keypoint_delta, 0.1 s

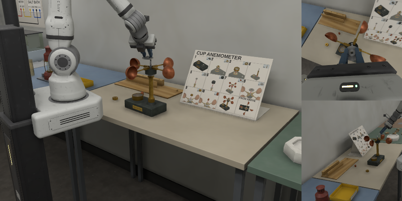R -21 291 1423, 20 73 65, 96 0 -29, 21. Base. Camera 594, -1 34 94, 100 2 0

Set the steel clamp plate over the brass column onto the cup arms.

R502500504519500494479500506 B500500500
